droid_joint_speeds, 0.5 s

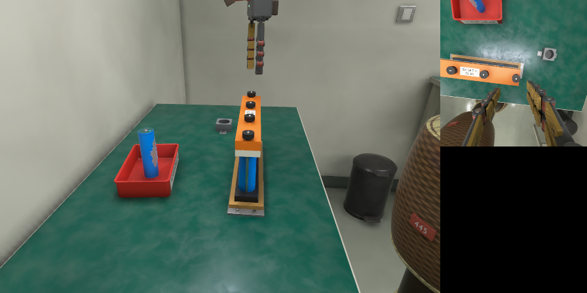R joints 47 14 21 88 0 56 143, 437 -430 272, 0 0 -100, -17 -99 0, 60. Torso joints 293. Base. Camera 725 379 444, -19 -87 -45, -98 22 -1

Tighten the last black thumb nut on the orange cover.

[0.00, -0.18, -0.01, 0.13, 0.00, 0.06, 0.00, 0.32, 0.000, 0.000, 0.000, 0.000]
